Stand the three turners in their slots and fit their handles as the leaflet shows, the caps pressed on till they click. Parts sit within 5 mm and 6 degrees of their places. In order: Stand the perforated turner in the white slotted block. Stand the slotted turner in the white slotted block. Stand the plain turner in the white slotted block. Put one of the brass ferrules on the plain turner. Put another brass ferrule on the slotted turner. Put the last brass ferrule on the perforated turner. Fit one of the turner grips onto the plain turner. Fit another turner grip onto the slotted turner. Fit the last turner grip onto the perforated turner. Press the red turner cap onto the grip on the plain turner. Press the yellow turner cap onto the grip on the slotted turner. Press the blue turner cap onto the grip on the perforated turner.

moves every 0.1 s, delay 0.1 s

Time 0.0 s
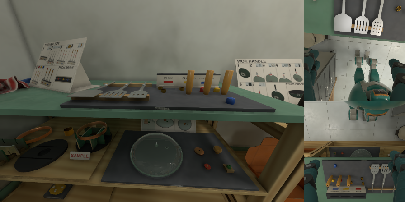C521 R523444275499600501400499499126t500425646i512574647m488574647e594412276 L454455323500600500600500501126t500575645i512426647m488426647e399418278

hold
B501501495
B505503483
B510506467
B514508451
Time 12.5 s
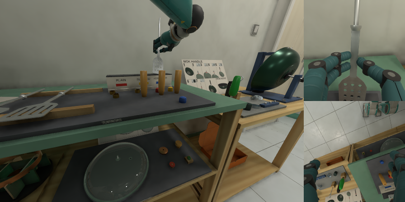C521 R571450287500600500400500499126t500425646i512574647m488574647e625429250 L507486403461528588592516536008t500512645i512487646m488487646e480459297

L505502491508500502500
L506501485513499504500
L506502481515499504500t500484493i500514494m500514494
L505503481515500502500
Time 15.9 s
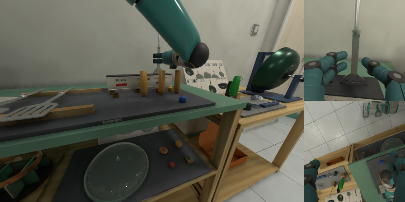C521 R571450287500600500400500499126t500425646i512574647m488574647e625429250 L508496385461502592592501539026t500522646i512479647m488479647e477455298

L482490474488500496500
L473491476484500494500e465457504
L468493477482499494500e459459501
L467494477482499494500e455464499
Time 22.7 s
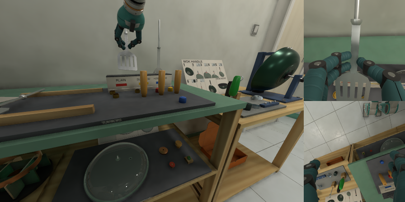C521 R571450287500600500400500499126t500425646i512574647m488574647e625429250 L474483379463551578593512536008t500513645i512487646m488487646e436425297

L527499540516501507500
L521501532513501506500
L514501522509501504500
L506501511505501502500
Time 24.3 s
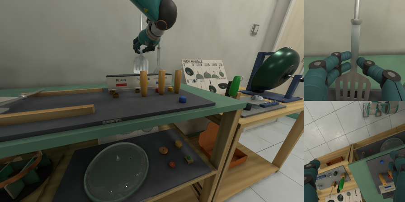C521 R571450287500600500400500499126t500425646i512574647m488574647e625429250 L484487394461529587592513536008t500513645i512487646m488487646e452438302

L500503502501500500500
L501503501
L502503498503500500500
L504502491508500502500
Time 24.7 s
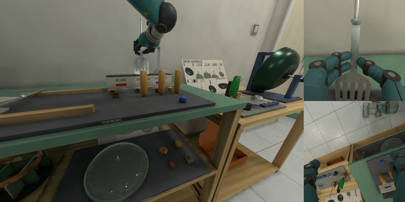C521 R571450287500600500400500499126t500425646i512574647m488574647e625429250 L485488394461528588592512537008t500513645i512487646m488487646e453439302

L506502485513500504500
L507502483515500504500e516505499
L506504483515499503500e516506498
L503504487512499501500
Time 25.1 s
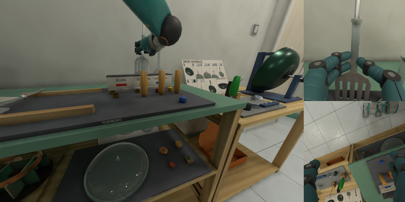C521 R571450287500600500400500499126t500425646i512574647m488574647e625429250 L487488387460506592592509539008t500513645i512487646m488487646e458441302

L500504491508500498500
L496504495505500496500
L494505497503500495500
L495503498502499496500
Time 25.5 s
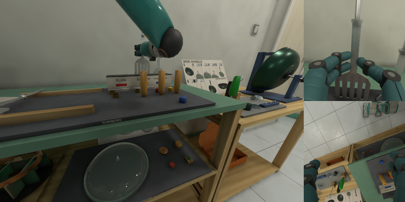C521 R571450287500600500400500499126t500425646i512574647m488574647e625429250 L486490384460500592592501540008t500513645i512487646m488487646e458443302

hold
hold
hold
L500506501500501500500
L500514501
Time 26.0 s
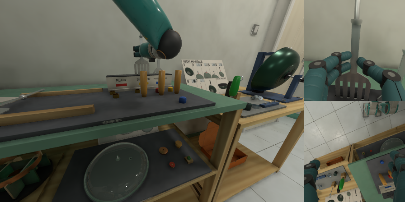C521 R571450287500600500400500499126t500425646i512574647m488574647e625429250 L486490384460500592592500540008t500513645i512487646m488487646e458443302

L499519500500501500500
L499518500500501500500
L500516500
L500513500t500487495i500511496m500510496
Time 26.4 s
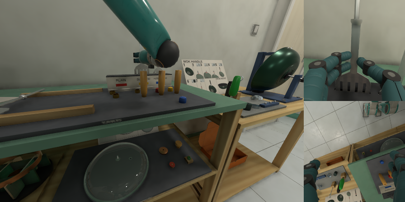C521 R571450287500600500400500499126t500425646i512574647m488574647e625429250 L485498384461500592592500539008t500513645i512487646m488487646e459449304

L500507500t500496499i500504499m500504499
Lt500501500i500499500m500499500
Lt500502500i500498500m500498500
Lt500503500i500497500m500497500
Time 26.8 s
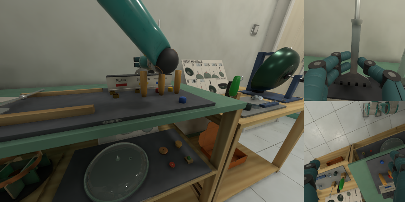C521 R571450287500600500400500499126t500425646i512574647m488574647e625429250 L485501384461500592592500539012t500515646i512486647m488485647e459451304

Lt500504500i500496500m500496500
Lt500506500i500494500m500495500
Lm500496500
Lm500497500
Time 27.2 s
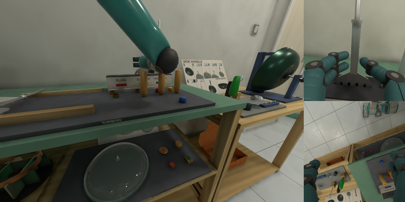C521 R571450287500600500400500499126t500425646i512574647m488574647e625429250 L485501384461500592592500539023t500521646i512480647m488481647e459451304

hold
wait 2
L503498491
L505494481499500500500
L499487476496500499500
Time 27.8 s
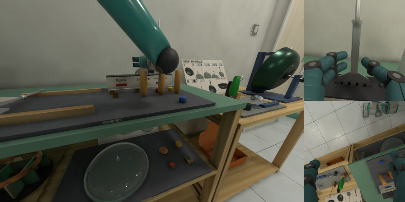C521 R571450287500600500400500499126t500425646i512574647m488574647e625429249 L486500381462501592592500538025t500522646i512479647m488479647e459448303

L490482475493500498500
L475477478489500496500
L463473481485500494500
L458475482482500494500e444456483
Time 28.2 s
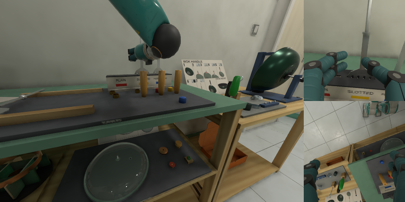C521 R571451287500600500400500499126t500425646i512574647m488574647e625429249 L479492371462514592593501538025t500522646i512479647m488479647e444432300

L458481480481500494500e443466480
L459488479482499494500e436482481
L459495478482499493500e437493480
L459502478482500494500e444495477
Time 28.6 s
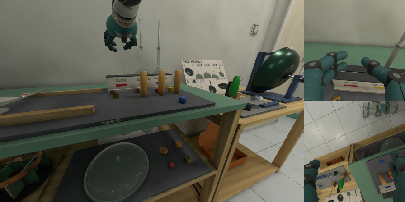C521 R571451287500600500400500499126t500425646i512574647m488574647e625429250 L461486362465542584593502538025t500522646i512479647m488479647e418423292

L461507477482500494500e446502477
L462514475481500494500e448512479
L462521474481500494500
L462523474482500494500
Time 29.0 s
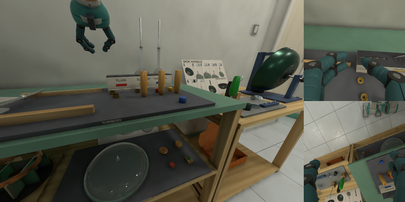C521 R571451287500600500400500499126t500425646i512574647m488574647e625429250 L446490353470563571593503537025t500522646i512479647m488479647e400425284

L462524473482500494500
L462524473482499494500
L462525472481499493500
L463524471481500493500
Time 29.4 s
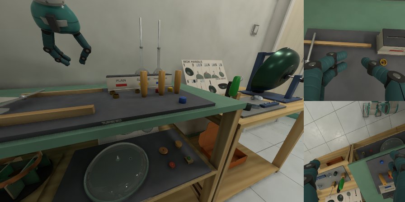C521 R571451287500600500400500499126t500425646i512574647m488574647e625429249 L428502339477584549593504536025t500522646i512479647m488479647e380433269

L463523471481500494500
L463522470482500494500
L462521470482500494500
L463521470482500494500
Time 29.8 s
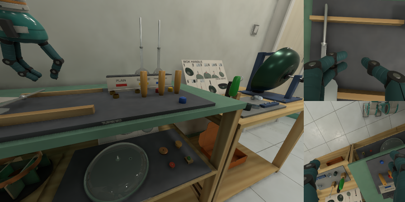C521 R571451287500600500400500499126t500425646i512574647m488574647e625429249 L414511327486595527594505535025t500522646i512479647m488479647e371438260

L466520471483500494500
L473516477486500496500
L481511484490500497500
L490505492
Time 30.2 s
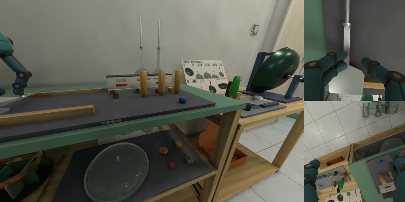C521 R571451287500600500400500499126t500425646i512574647m488574647e625429249 L400519314494600503594505533025t500522646i512479647m488479647e366443250

L496502497498500500500
hold
hold
hold
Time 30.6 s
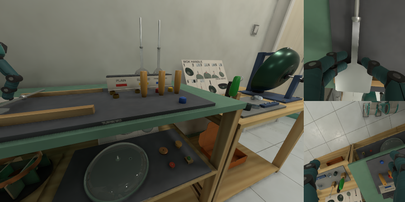C521 R571451287500600500400500499126t500425646i512574647m488574647e625429249 L397521311495600498594505533025t500522646i512479647m488479647e365444249

L500506500
L500512499
L500514499
L499512500
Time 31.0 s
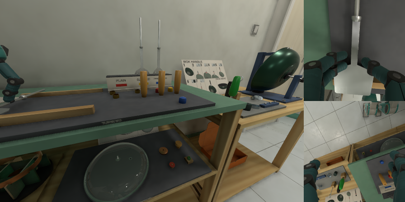C521 R571451287500600500400500499126t500425646i512574647m488574647e625429249 L397523311495600498594505533025t500522646i512479647m488479647e365444250

L499508500
L500503500
hold
hold
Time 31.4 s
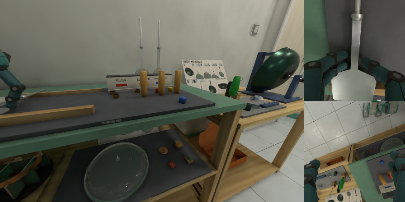C521 R571451287500600500400500499126t500425646i512574647m488574647e625429249 L397527311495600498594505533025t500522646i512479647m488479647e366445251

hold
Lt500494500i500505500m500505500
hold
Lt500494500i500505500m500505500
Lt500494500i500506500m500505500
Lt500494500i500505500m500505500
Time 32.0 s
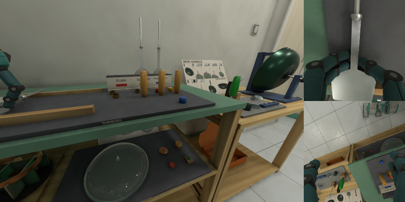C521 R571451287500600500400500499126t500425646i512574647m488574647e625429249 L397527311495600498594505533014t500515646i512484647m488484647e366445251

Lt500499500i500506500m500505500
Lt500495498i500504499m500503499
Lt500488494i500508496m500508496
Lt500481491i500513494m500512494
Lt500480490i500514493m500513494
Lt500481491i500514494
hold
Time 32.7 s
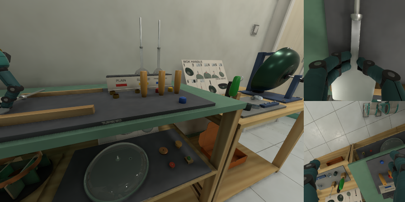C521 R571451287500600500400500499126t500425646i512574647m488574647e625429249 L397527311495600498594505533008t500512645i512487647m488487646e366445251

hold
L500490500
L502479501501500501500
L508473507505500502500e502493498
L516472515508500504500
